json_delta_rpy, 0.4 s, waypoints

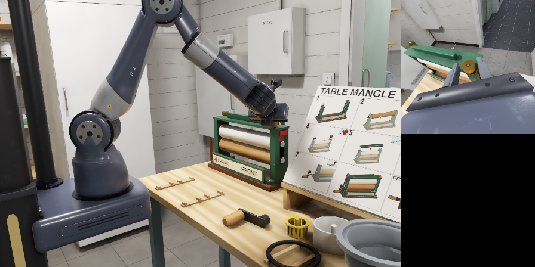R 599 -127 231, 76 48 -44, 53 -85 0, 42. Base. Camera -180 -878 430, 53 82 -21, 83 -55 -5

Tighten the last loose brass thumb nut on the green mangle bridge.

{"arm": {"position": {"x": 1.7, "y": 3.1, "z": -1.7}, "rotation": {"roll": -13.2, "pitch": 20.3, "yaw": -1.8}}}
